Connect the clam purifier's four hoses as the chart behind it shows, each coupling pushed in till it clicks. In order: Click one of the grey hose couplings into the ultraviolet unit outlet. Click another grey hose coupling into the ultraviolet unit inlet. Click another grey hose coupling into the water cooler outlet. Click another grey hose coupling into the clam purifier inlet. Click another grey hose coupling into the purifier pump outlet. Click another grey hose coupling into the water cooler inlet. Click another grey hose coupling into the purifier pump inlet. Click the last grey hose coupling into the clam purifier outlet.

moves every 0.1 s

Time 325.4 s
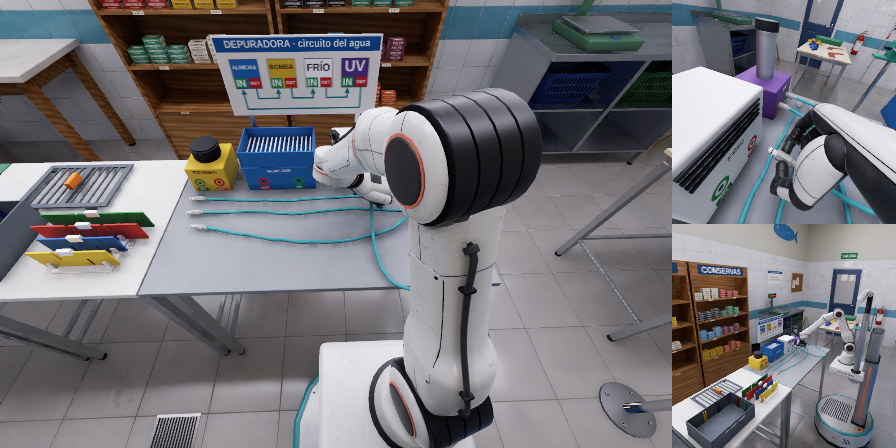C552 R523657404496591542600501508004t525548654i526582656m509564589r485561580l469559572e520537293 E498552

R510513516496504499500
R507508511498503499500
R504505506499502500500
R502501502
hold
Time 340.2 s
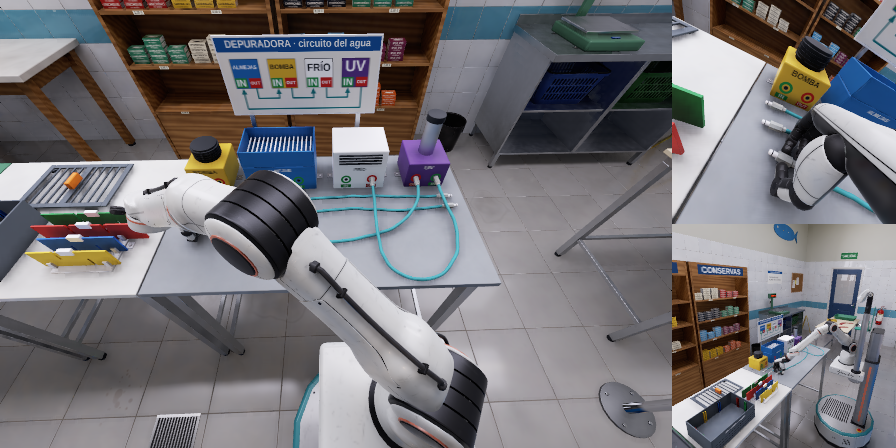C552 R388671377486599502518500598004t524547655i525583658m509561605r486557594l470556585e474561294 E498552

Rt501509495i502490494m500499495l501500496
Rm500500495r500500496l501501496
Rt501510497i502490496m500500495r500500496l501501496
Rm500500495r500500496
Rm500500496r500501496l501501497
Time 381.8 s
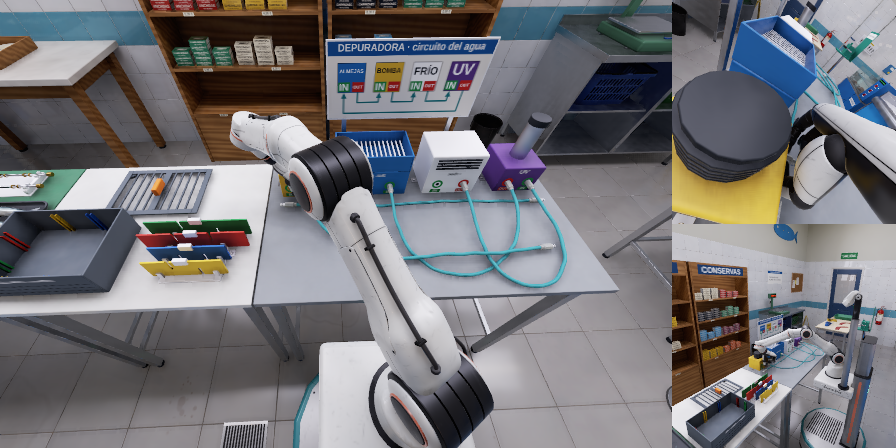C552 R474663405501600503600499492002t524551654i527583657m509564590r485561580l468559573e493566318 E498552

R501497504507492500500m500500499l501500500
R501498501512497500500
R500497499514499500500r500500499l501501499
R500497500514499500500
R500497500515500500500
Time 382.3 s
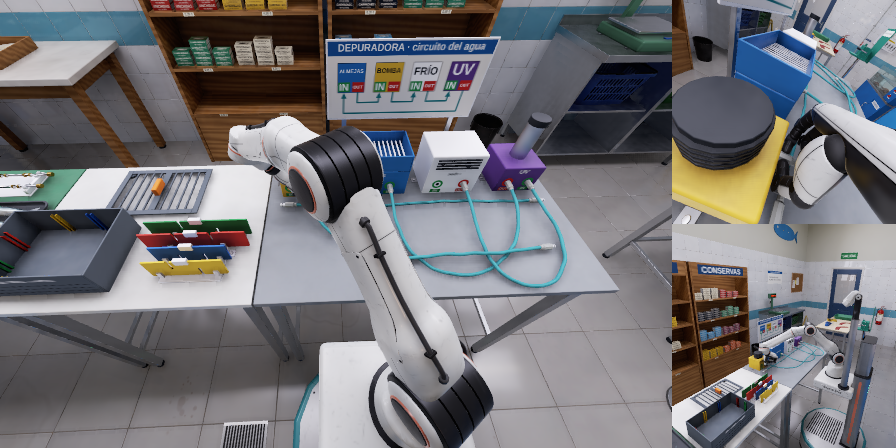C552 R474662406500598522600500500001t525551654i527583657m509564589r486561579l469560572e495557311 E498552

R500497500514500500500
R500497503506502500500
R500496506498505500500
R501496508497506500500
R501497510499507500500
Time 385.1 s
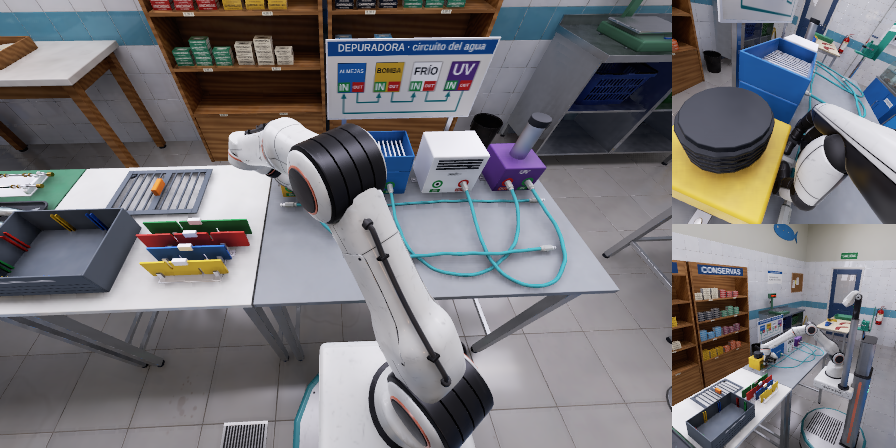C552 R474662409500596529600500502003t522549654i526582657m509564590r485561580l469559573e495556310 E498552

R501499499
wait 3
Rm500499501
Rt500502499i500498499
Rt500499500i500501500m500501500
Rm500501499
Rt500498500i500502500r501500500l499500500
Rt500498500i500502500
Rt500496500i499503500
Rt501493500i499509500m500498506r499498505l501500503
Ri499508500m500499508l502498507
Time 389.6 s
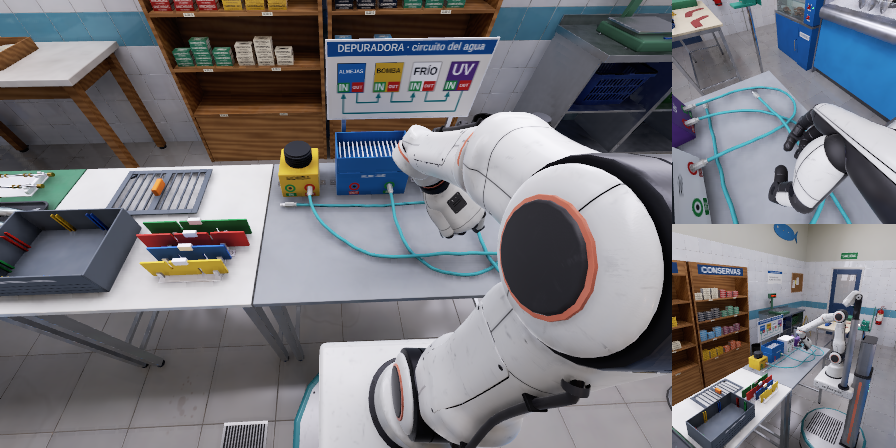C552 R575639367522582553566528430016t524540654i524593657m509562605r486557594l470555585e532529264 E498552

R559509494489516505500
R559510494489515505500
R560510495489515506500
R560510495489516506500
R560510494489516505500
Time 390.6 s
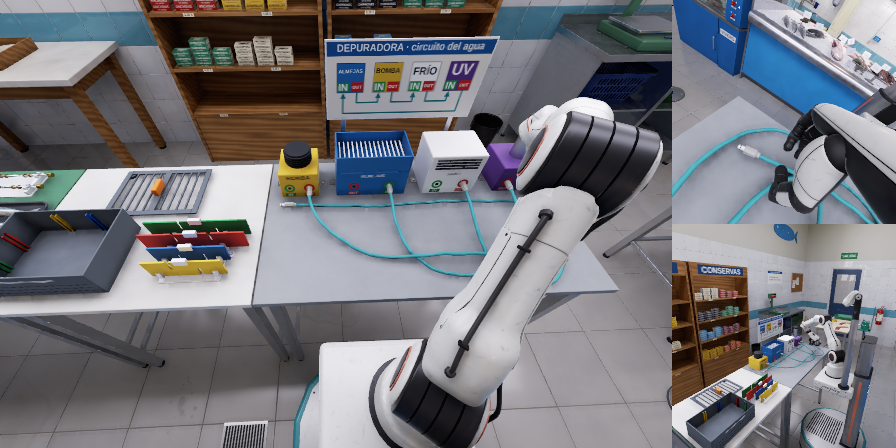C552 R638653356514599504512502401016t524540654i524593657m509562605r486557594l470555585e563550306 E498552

R520518497497505501500
R510514499499502500500
R503509499
R500504500
hold
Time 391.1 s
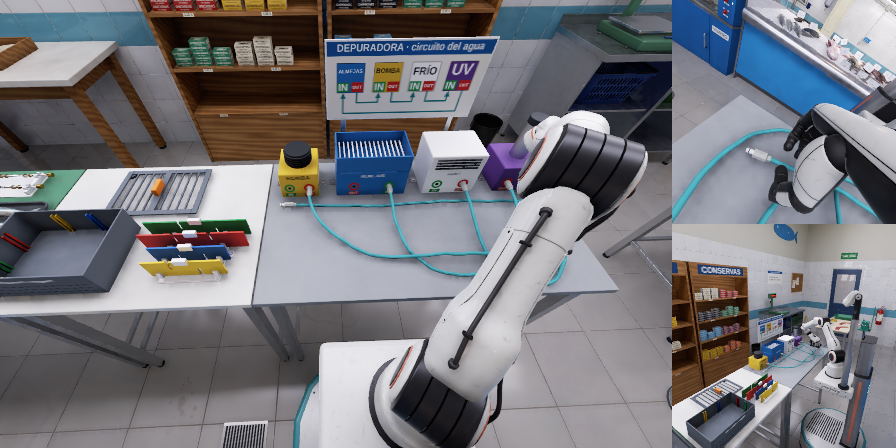C552 R642659356513599501509500400016t524540654i524593657m509562605r486557594l470555585e569557311 E498552

hold
R499499499
hold
hold
R498499499
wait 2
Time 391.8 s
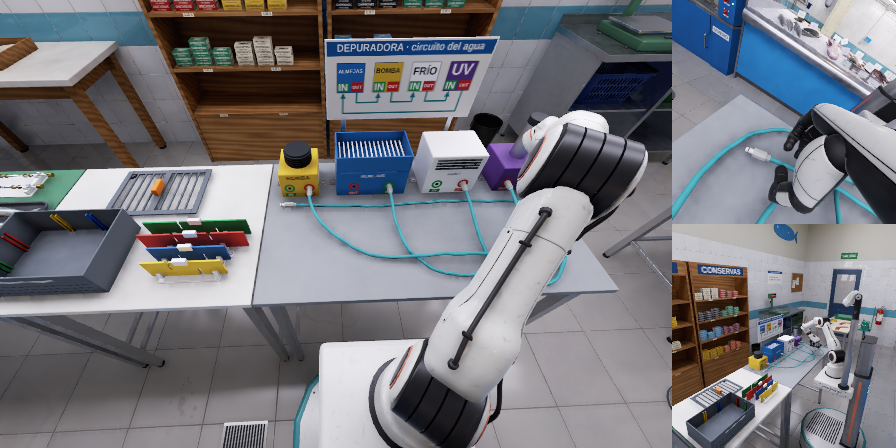C552 R641659356513599501509500400016t524540654i524593657m509562605r486557594l470555585e569556311 E498552

hold
R502501499500499501500
R506504499500499502500
R511507498499498504500
R515510498499497505500
R517512498500497506500
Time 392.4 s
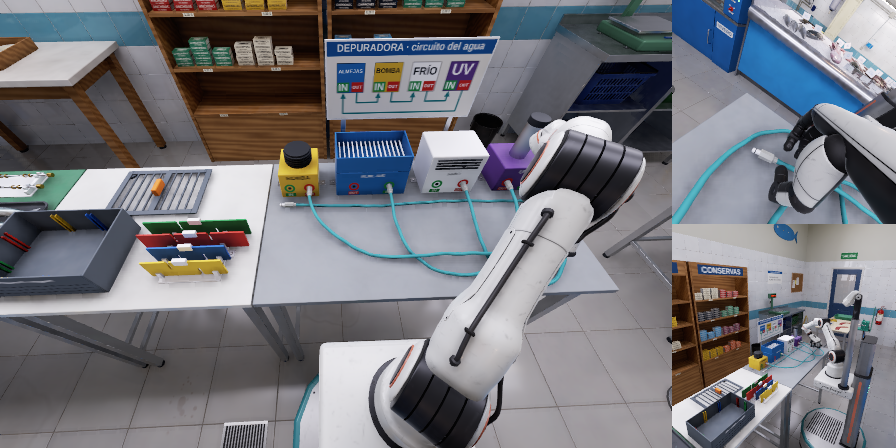C552 R645662356509600500512499401016t524540654i524593657m509562605r486557594l470555585e573560312 E498552

R515512498500498506500
R510510498500498504500
R506509499
R502508499
R500508499
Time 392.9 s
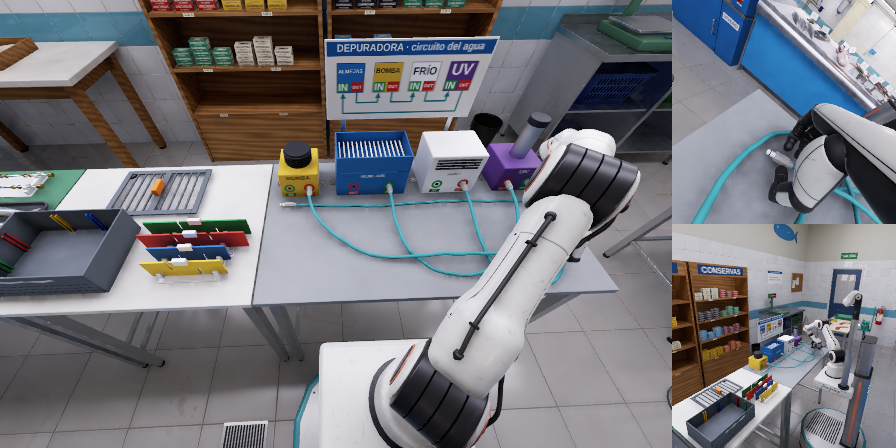C552 R651669355501600500515500401016t524540654i524593657m509562605r486557594l470555585e578566314 E498552

R499505499
R499502500
R499500500
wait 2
R499499499
Rt500502501i500497500
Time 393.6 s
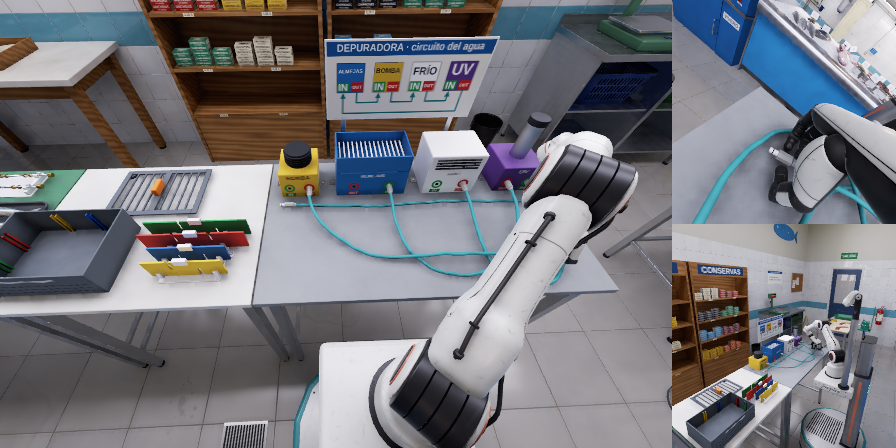C552 R651671355502600500515500401016t524540654i524593657m509562605r486557594l470555585e578567314 E498552

Rt500505500i500495500
Ri500495500
Ri501494500
Rt500502500i501494500
Ri501494499
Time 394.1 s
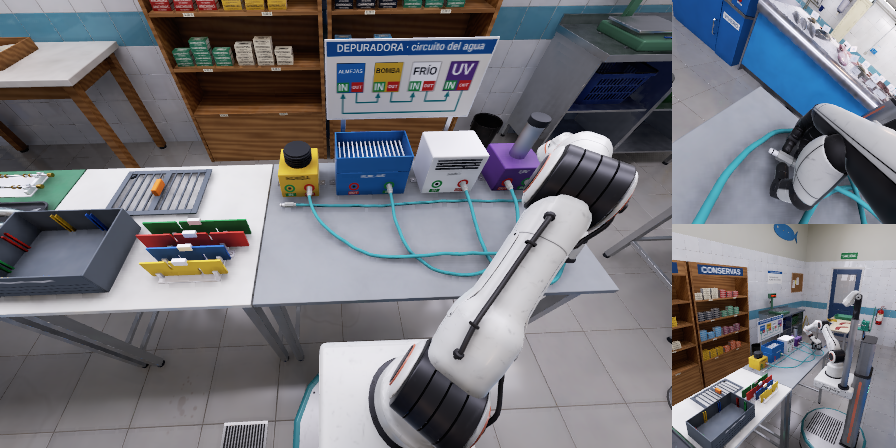C552 R651671355502600500515500401007t524546654i525586657m509562605r486557594l470555585e578567314 E498552

Rt500502500i500494499
Rt500498500i500499500
Rt500502498i500497498m500500499r500500498l500500499
Rt501507497i501493496m500499495r500500496l501500496
Rt501510496i501491495r500500496l501501496
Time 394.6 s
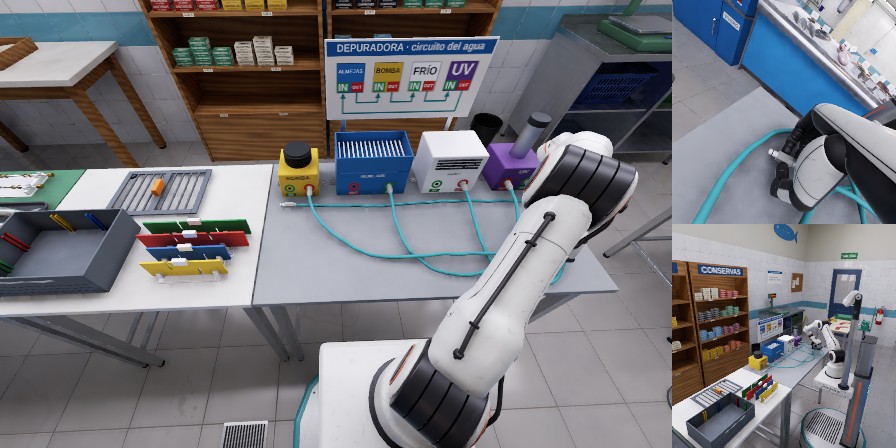C552 R651671355502600500515500401005t524546654i526582656m509562604r486557592l470555583e578567314 E498552

Rm500500495r500500496l501501496
Rt501510497i502491497m500500495r500500496l501501496
Rr500500496
Ri502491496m500500496r499501496l500501497
R499498499i501490495m500500496r499501496l500501497
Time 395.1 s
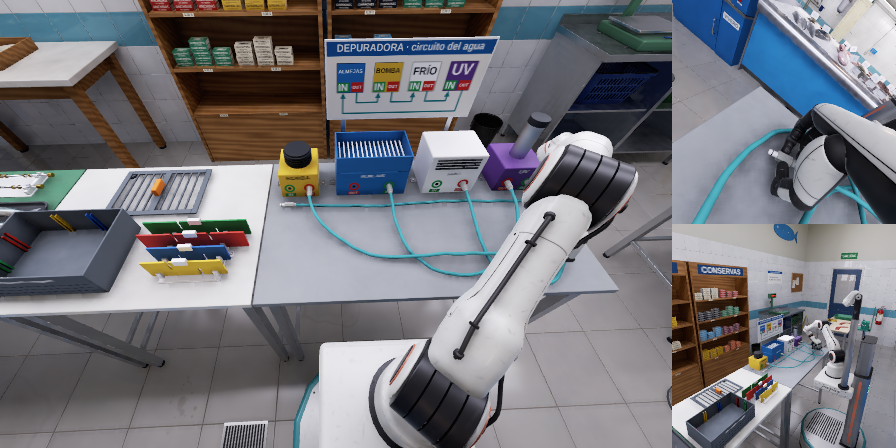C552 R651671355502600500515500401003t524548654i526582657m509561595r486557585l470557577e578567314 E498552

R499496499
R499493499m500500496r500501496l500501497
R498488500500499500500
R496483500501498499500m500501497r500502497l500501498
R492480502502495496500
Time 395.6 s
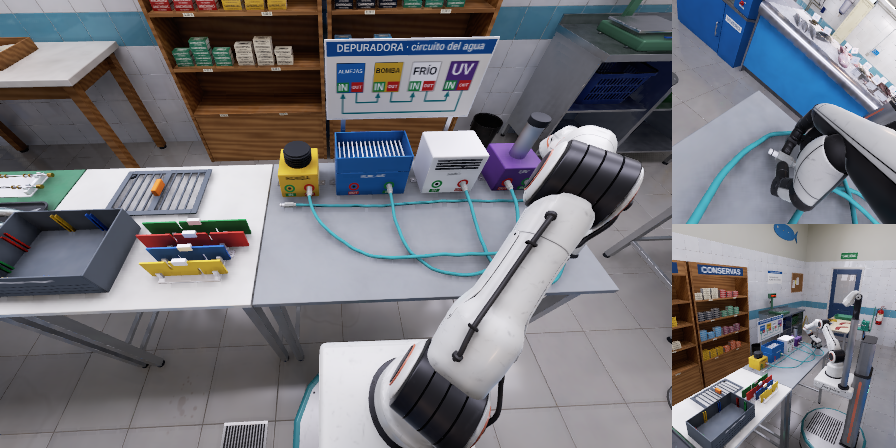C552 R650666355502600501517500401003t524548654i526582656m509562591r486558581l469558573e577564313 E498552

R488477503503492494500m500502498r499502499l500501499
R483476505505489491500
R479477507506486489500
R477478508507485488500
R477478509507485488500
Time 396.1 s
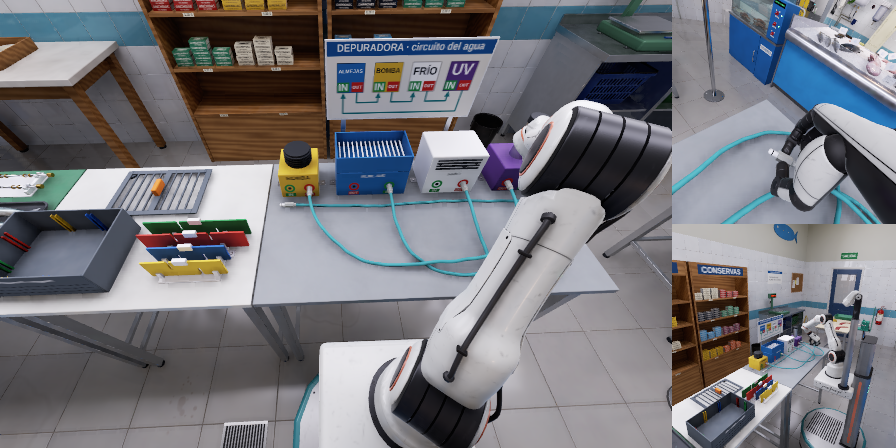C552 R641654361520597515542505409004t524548654i526582656m509564589r485560580l469560572e561547303 E498552

R477478509507484488500
R477478508507484488500
R478478508507485488500
R478479508507485489500
R476483509506484490500
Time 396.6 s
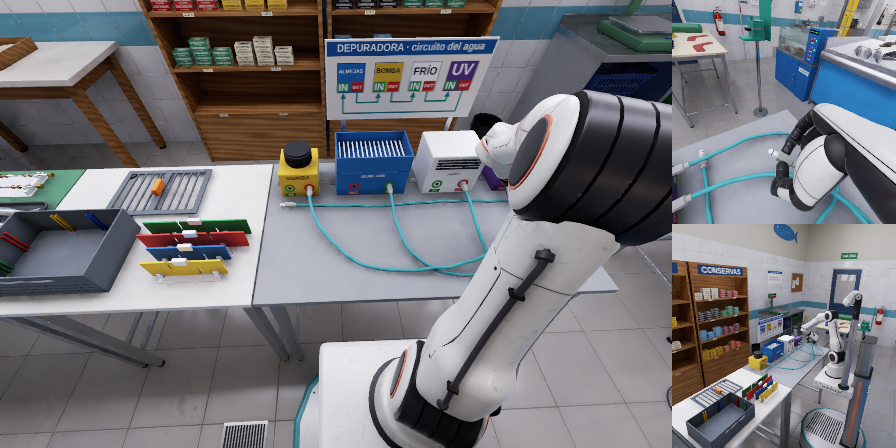C552 R631643367533588533566504425004t524548654i526582656m509564589r485560580l469560572e546535287 E498552

R473486510505483491500
R470492512504482494500
R466498513503481496500
R462505515500480499500
R458510517498479501500
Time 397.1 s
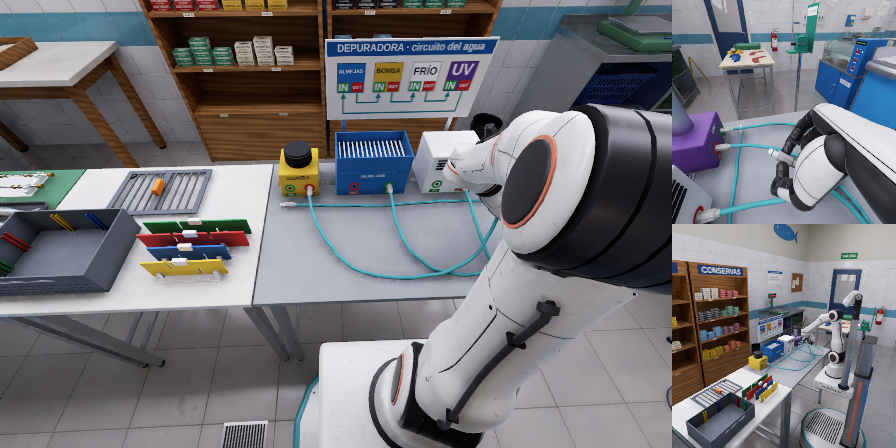C552 R611640376526583550590499456004t524548654i526582656m509564589r485560580l469560572e538531276 E498552

R458512517498479502500
R459513517498479502500
R464513518497481502500
R469515520496484502500
R477518522495487502500
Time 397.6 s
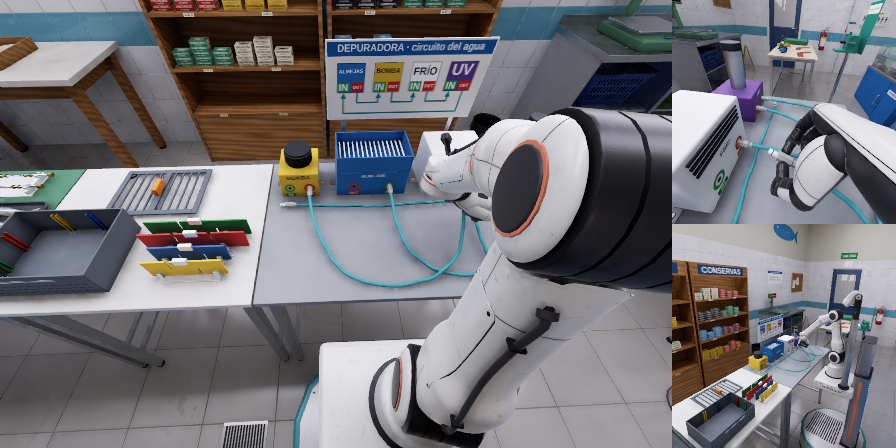C552 R589649387507586550599499489004t524548654i526582656m509564589r485560580l469560572e536531275 E498552

R484519524494490502500
R487520525494492501500
R489520524494494501500
R492518521494495501500
R494514517495496500500
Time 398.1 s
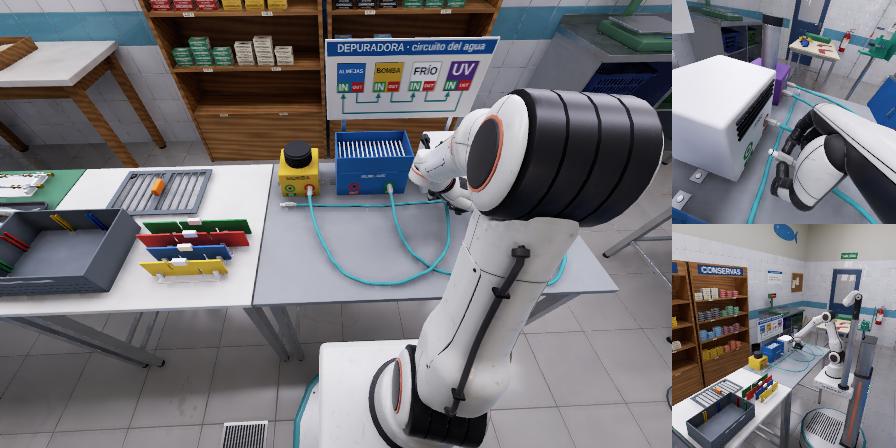C552 R583659398500592540600500501004t524548654i526582656m509564589r485560580l469560572e537535290 E498552

R495509511497497500500
R497505506499498500500
hold
R500500500
hold
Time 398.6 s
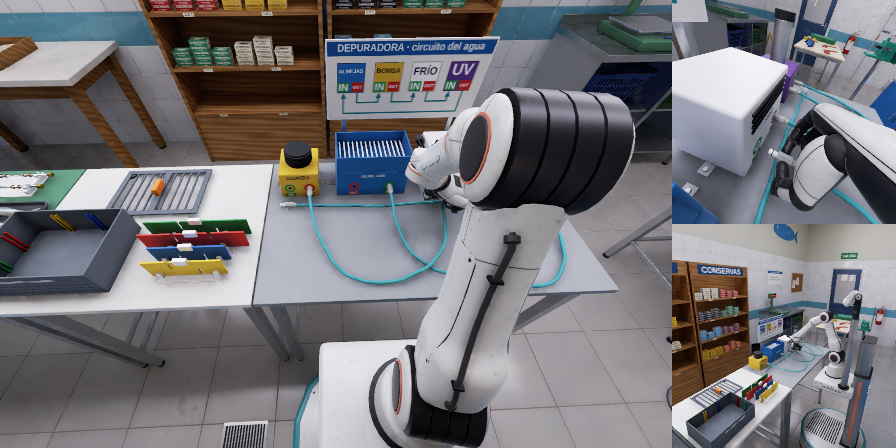C552 R582662402499593537600500504004t524548654i526582656m509564589r485560580l469560572e537537295 E498552

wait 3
R501498499
hold
R501499499
hold
hold
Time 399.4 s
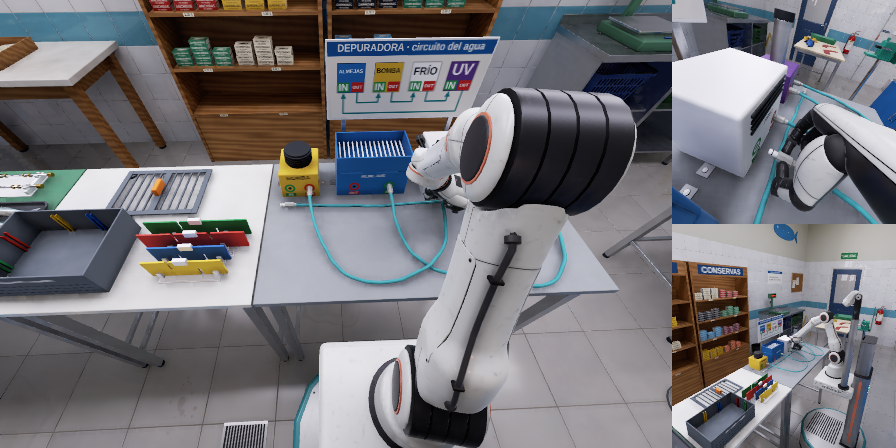C552 R582662402499593537600500504004t524548654i526582656m509564589r485560580l469560572e538537295 E498552

hold
hold
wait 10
R501499501497500500500
R501499504493500500500
R501499507489500500500
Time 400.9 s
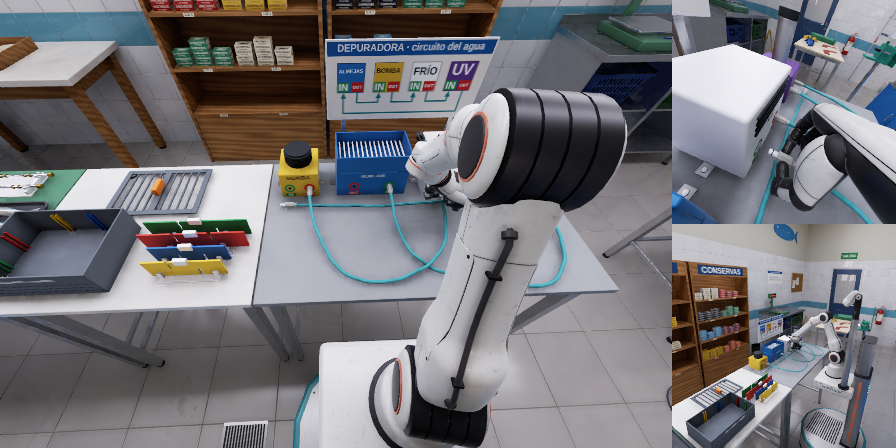C552 R582662403499595531600500503004t524548654i526582656m509564589r485560580l469560572e538538297 E498552

R501500509486500499500
R501500510486500499500
R500500509489500500500
R500499508494500500500
R500499506
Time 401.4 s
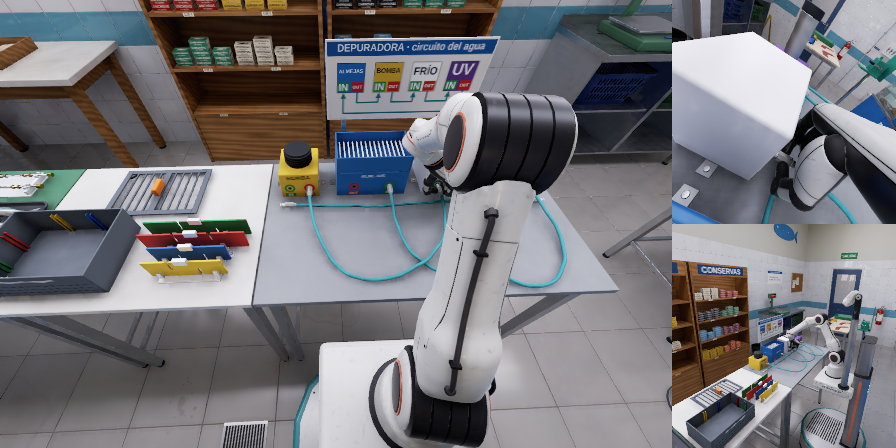C552 R583663407500599512600500503004t525548654i526582656m509564589r485560580l469560572e538543306 E498552

R500499504
R500499503500499500500
hold
hold
hold
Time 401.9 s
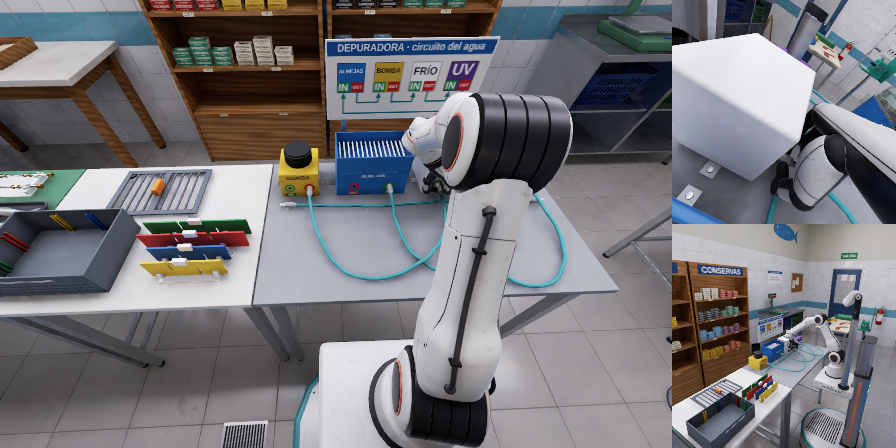C552 R583663408500599512600500504004t525548654i526582656m509564589r485560580l469560572e538544308 E498552

R499499502500501500500t501513494i502488494m500500501r500501500
R499499504500502500500t502520490i504481490m500500502l501499501
R499499505500499500500t503524488i505478487m500500501
R499498506501496500500t503524488i504476486
R499497505507497500500m500500499l500501499
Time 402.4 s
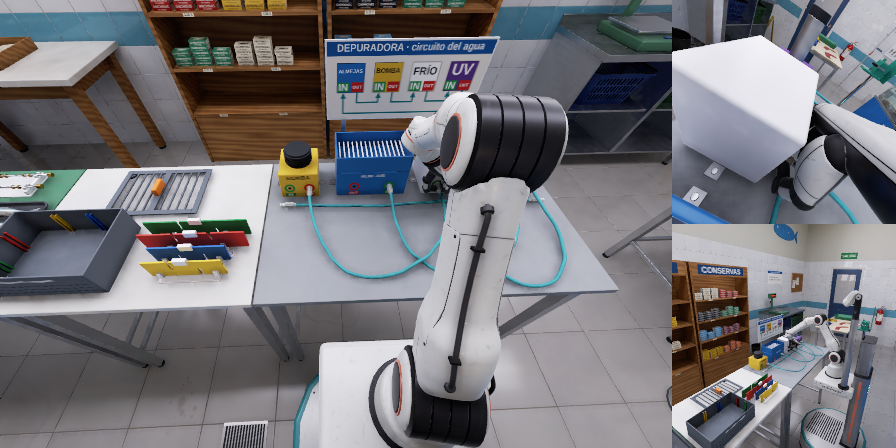C552 R582663410499599512600500504002t524549653i526582657m509564590r486561580l469559573e538545309 E498552

R500498501513499500500t504523489i505476486r500501499
R499497500516499500500
R499497500515500500500
R499496503507502499500
R498496505498504500500
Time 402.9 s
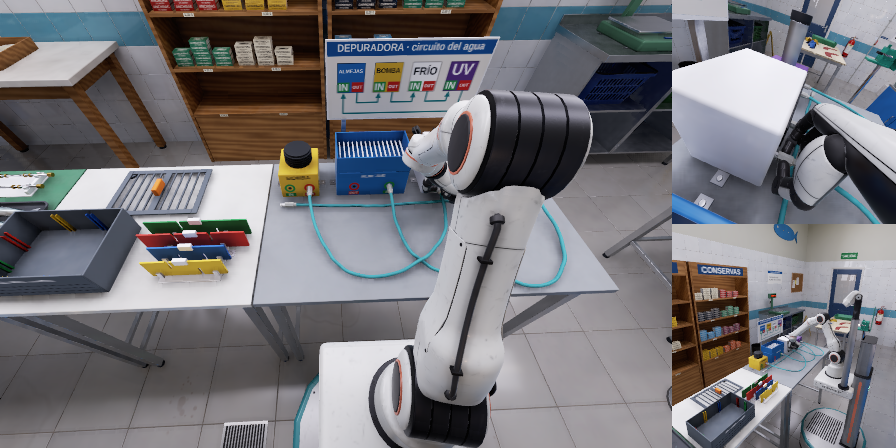C552 R583663411500595531600499502002t523550653i525582657m509564589r486561580l468560572e538541303 E498552

R497496508497506500500
R497496510499506500500
R497495511500506500500
R497495512500507500500
R497496512500506499500
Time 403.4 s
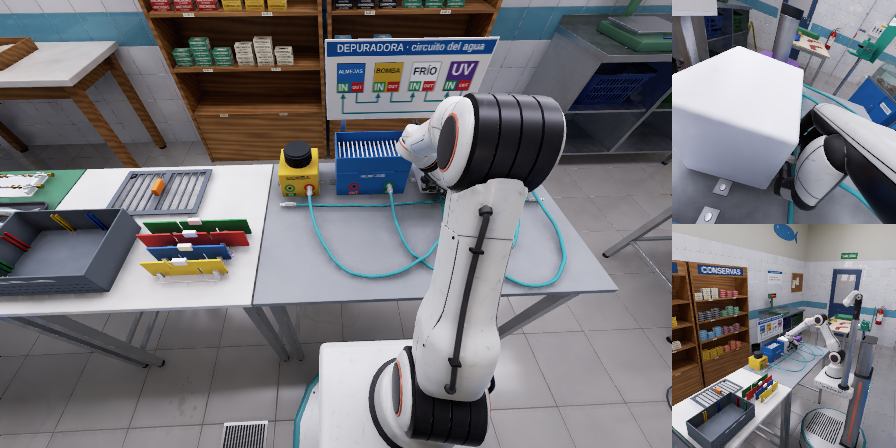C552 R582662413504596529599499488002t521550653i525583657m509564589r486561579l468560572e537544308 E498552

R497496511500505499500
R497496510500504500500
R497496511500503500500
hold
hold
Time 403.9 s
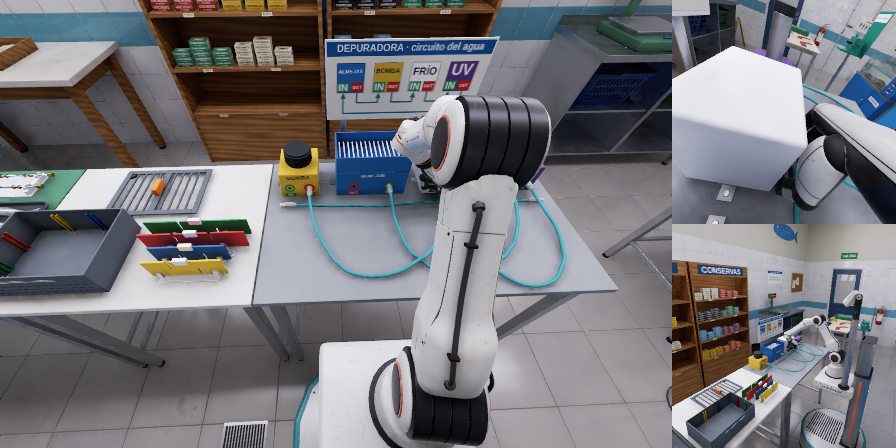C552 R582663414506596528598499481001t519551652i525583657m509564589r486561579l468560572e536547312 E498552

R498497507500495500500t508519491i505476486
R499497504500491500500t508515494i504480489m500501499r500500499
R500497502500490500500t507511496i503484492l500500499
R500497500500490500500t506507497i502488494
R500498498500489500500t505506498i502490495
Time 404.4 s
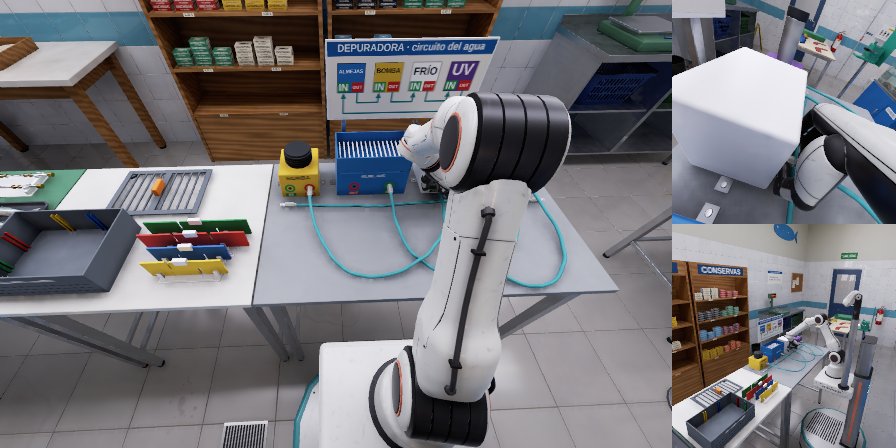C552 R582662413501596528600500496003t522549654i525583658m509565588r486561579l468560571e537544307 E498552

R500498497500490500500t503505499i501491496l501500500
R500498497500494500500t502504498i502493496l501500501
Ri501493497
Rt500504498i501494497
Rm500499501r499500501
Rt500503499i501496498r500500501
Rt500501499i500498499m500500501r500500499
Rt500499500i500501500m500501499r500500499
Rt500499500i500501500r500500499
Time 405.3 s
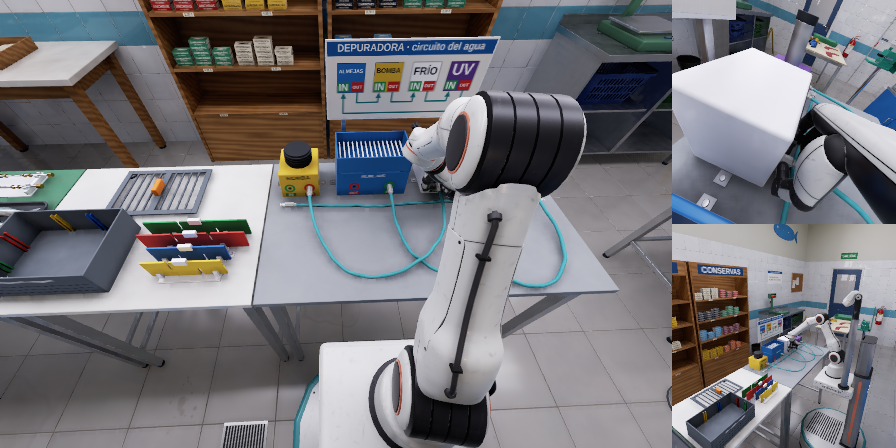C552 R582662412499596528600500504006t523547654i525584658m509564589r486561579l468560572e538542304 E498552

Rt500498500i500502500
Rt500497500i500502500
Rt500494500i499507499m500499503r500499502l500499502
Rt500493500i499508498m500499508r500496505l500500504
Rt500496501i499506499m500499508r500497509l501498505
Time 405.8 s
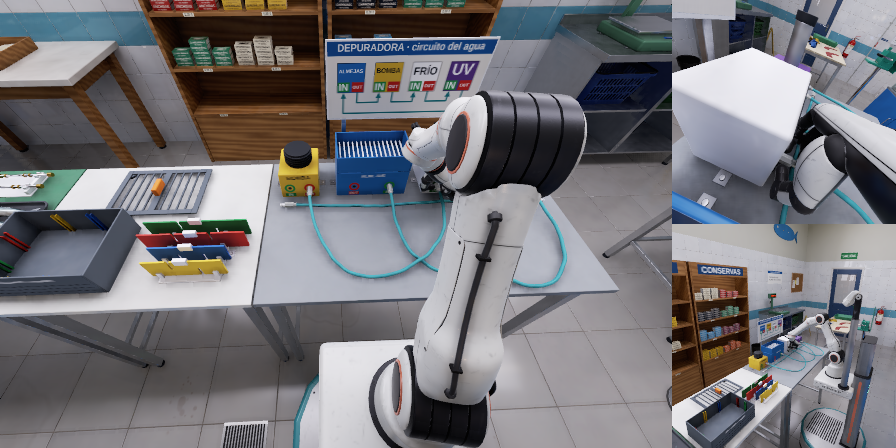C552 R582662412499596528600500504015t523541654i524591657m509564591r486559581l468559574e538542304 E498552

Rt501499500m500500508r500499505l502497508
Rm500499508r500499503l501498505
Rm500499507r500500503l500500504
Rm500499506l500500502
Rm500500503r500500503l500500502
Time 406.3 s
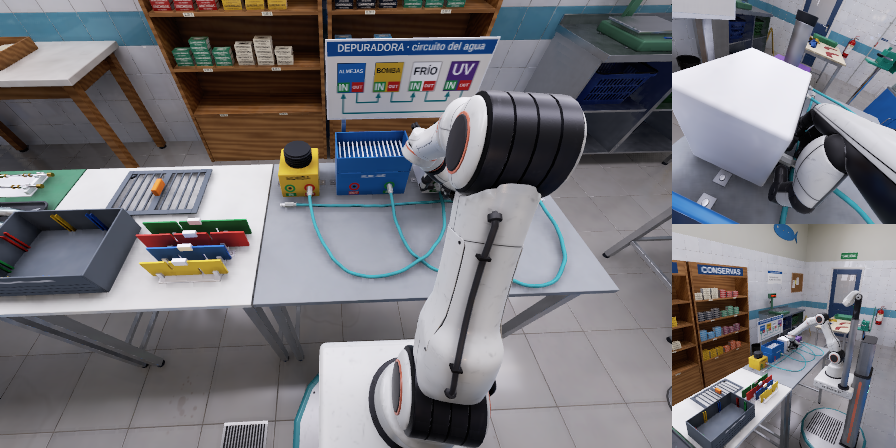C552 R582662412499596528600500504017t524540654i524593657m509562603r486557589l469557581e538542304 E498552

Rm500500502r500500503
Rr500500503l501499502
Rr500500503
hold
R500494497
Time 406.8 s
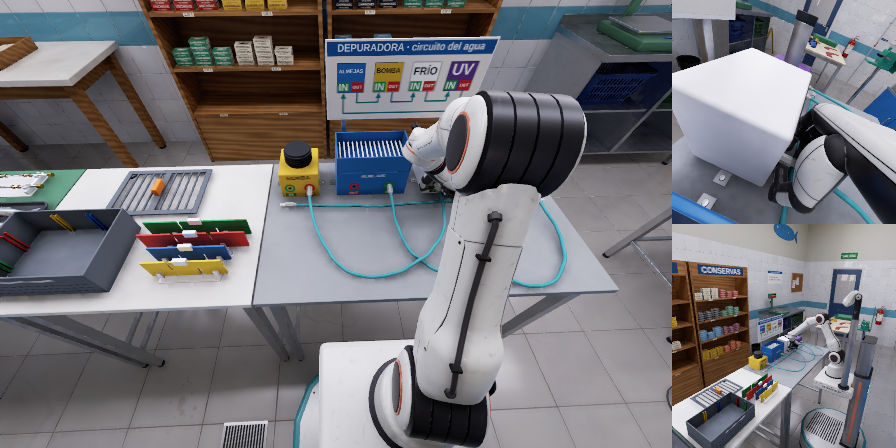C552 R582662412499596528600500504016t524540654i524593657m509562605r486557593l470556584e538542304 E498552

R499489494
R492483490
R482480486501500500500
R465482484
R451488482501500500500
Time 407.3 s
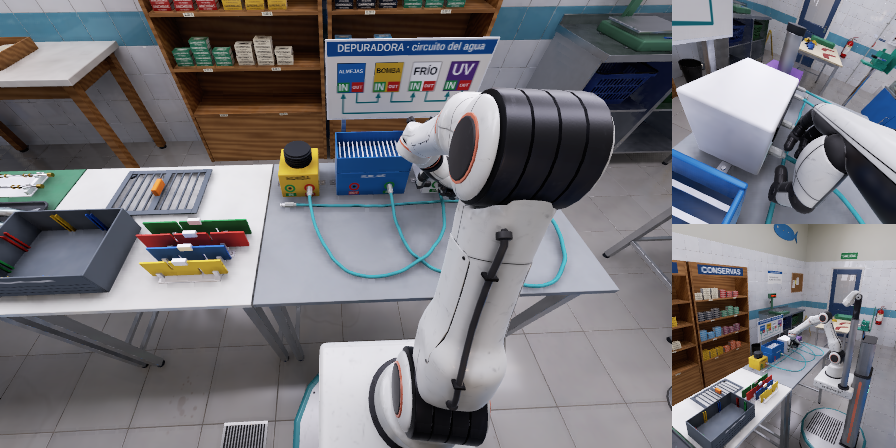C552 R576655407500596530600499503016t524540654i524594657m509562605r486557594l470556584e534537295 E498552

R443491481
R441491480501500501500
R441491481
R440491481500499501500
R440492481500499501500
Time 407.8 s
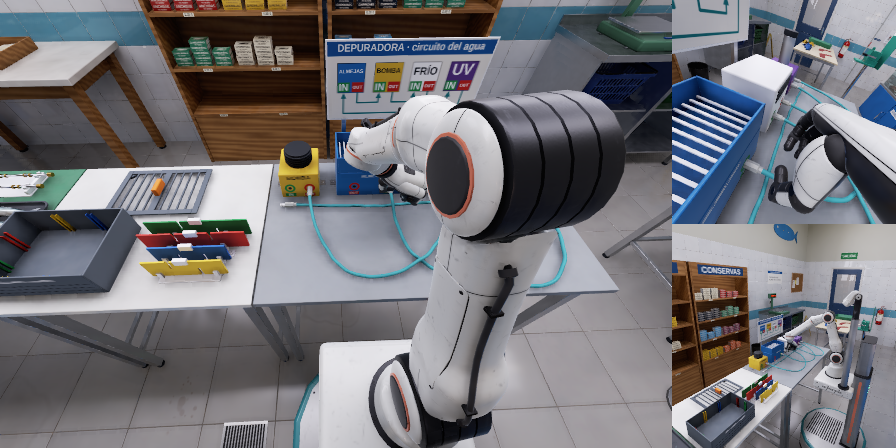C552 R542649396500595533600498503016t524540654i524594657m509562605r486557594l470556584e526533285 E498552

R441493481501499502500
R445496487
R450501494
R458512506
R467520517
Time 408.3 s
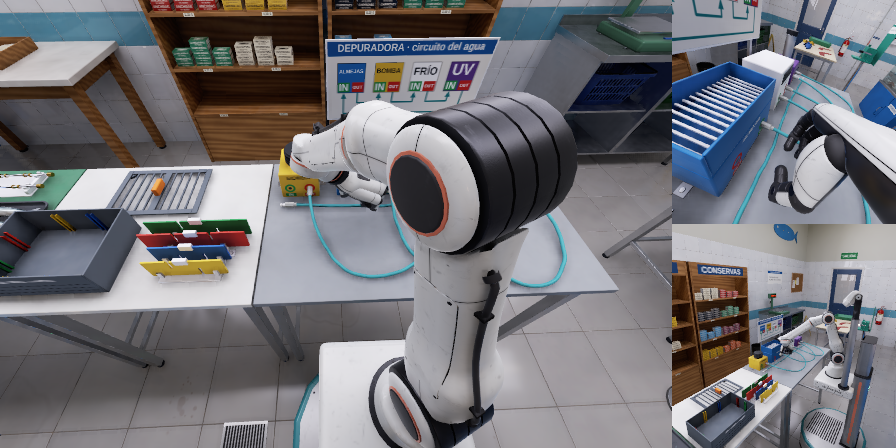C552 R515647392500594534600499504016t524540654i524594657m509562605r486557594l470556584e518535287 E498552

R471525523
R473525523
R477524521501499501500
R481523518
R489521513
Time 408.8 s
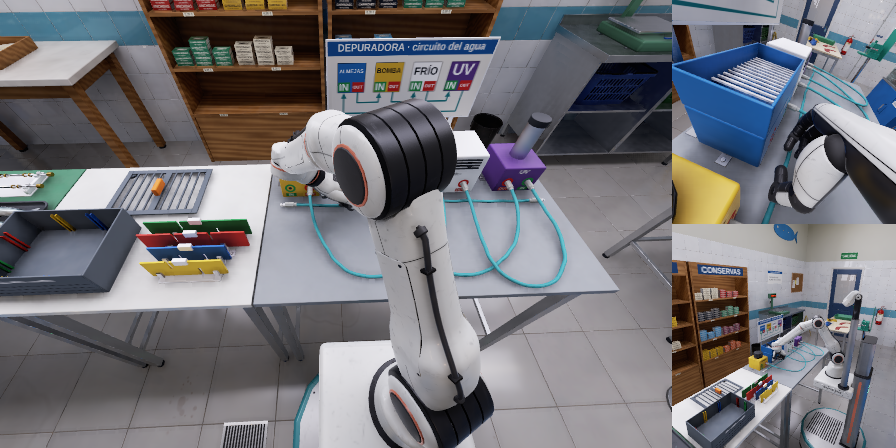C552 R499662404499594534600499504016t524540654i524594657m509562605r486557594l470556584e508545302 E498552

R497519508
R501515503
R502511500
R501507496
R501505492
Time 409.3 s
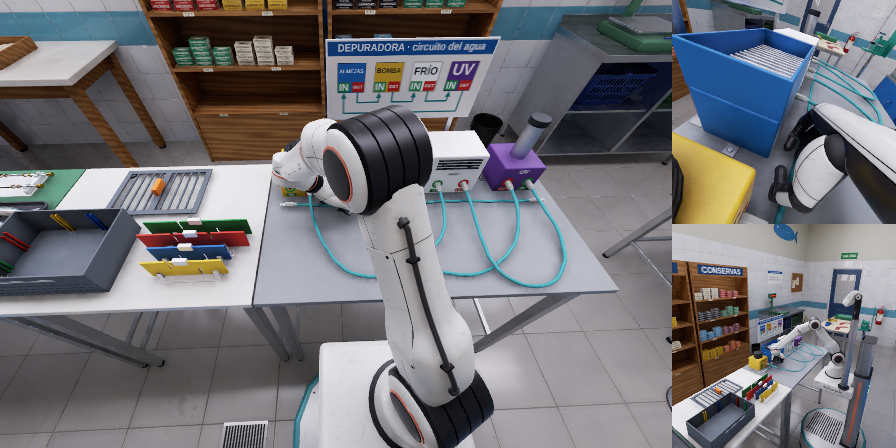C552 R498670406499594534600500504016t524540654i524594657m509562605r486557594l470556584e505548306 E498552

R501501486
R502499480
R502499476
R502499475
R502499474
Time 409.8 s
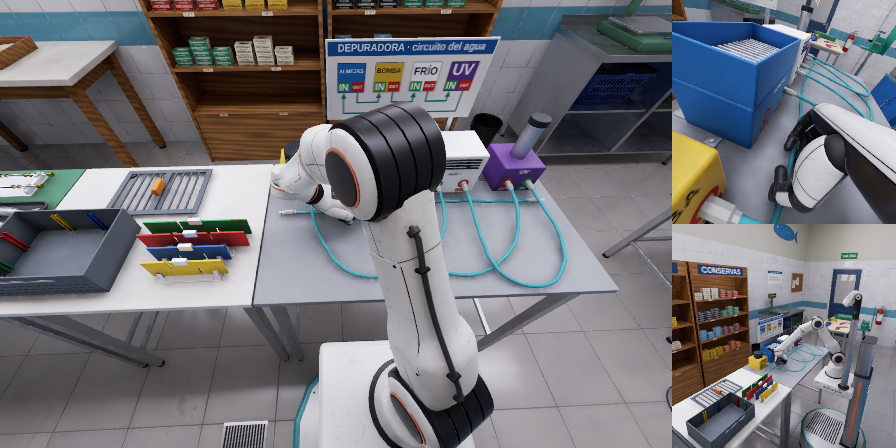C552 R498671395498594535600500505016t525540654i524594657m509562605r486557594l470556584e507544301 E498552

R503499474
R502495478499499500500i500499499
R501490481499498500500
R500478489498495500500
R498468498497491500500
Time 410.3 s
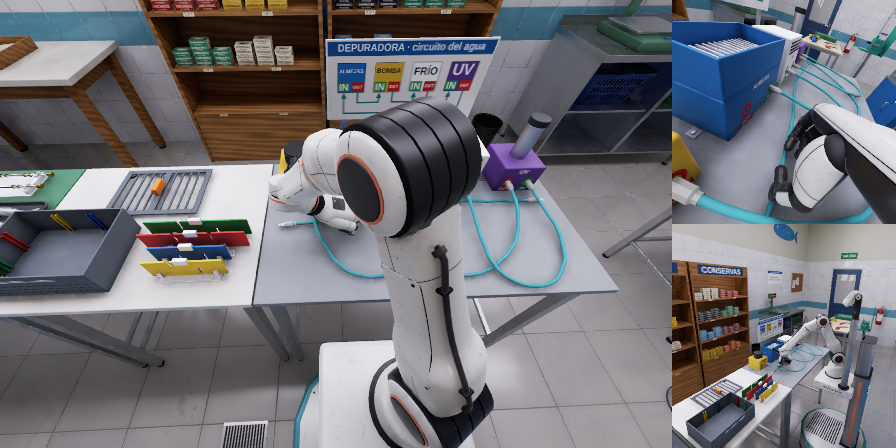C552 R499666385497594534600500509016t525540654i524593656m509562605r486557594l470556584e510538291 E498552

R499470502497492500500
R500480502498495500500
R500490501499497500500
hold
R501499500
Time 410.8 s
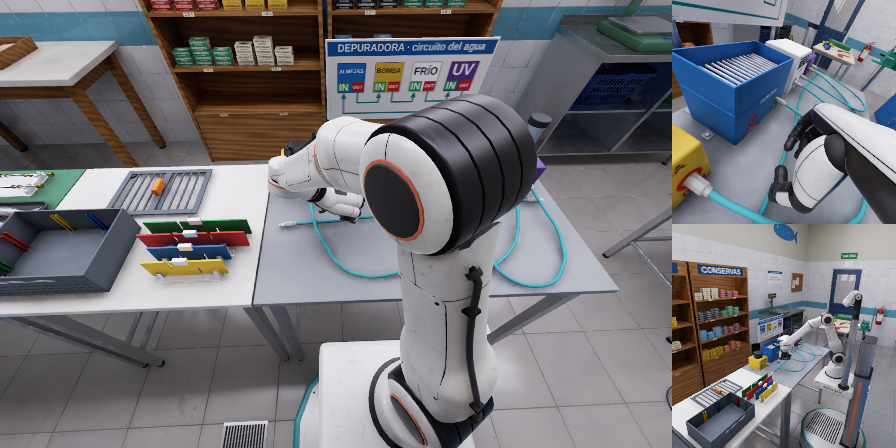C552 R498656385494595530598500518016t525540654i524593656m509562605r486557594l470556584e515535286 E498552

hold
hold
R499499499500498499500
R497499499499495499500
R493498498499490499500
R490498498499486498500
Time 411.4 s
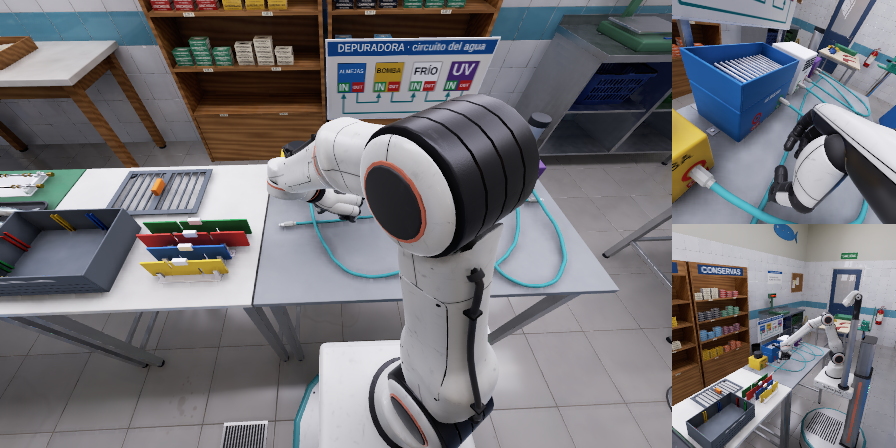C552 R496656385493596528596499526016t525540654i524593656m509562605r486557594l470556584e515535285 E498552

R486496498498481497500
R484496498497478497500
R483496498497477497500
R483496498497476497500
R482496498497476497500
